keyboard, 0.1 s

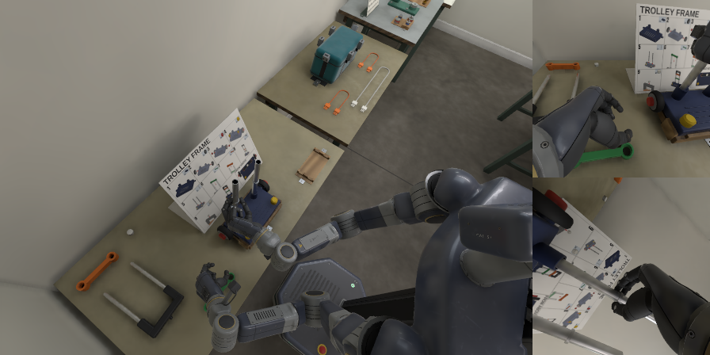R -22 788 348, -19 4 98, -98 -1 -19, 18, tips 15 30 125, 24 63 126, 7 63 126, -10 43 57, -22 42 52. L -69 923 155, 27 77 58, 90 0 -43, 24, tips 15 -20 124, 15 -74 125, 6 -44 74, -10 -40 66, -22 -39 60. Base. Camera 1016, 9 87 49, 99 -10 0

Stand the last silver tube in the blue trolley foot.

R> a1 f3 x15 L> x1
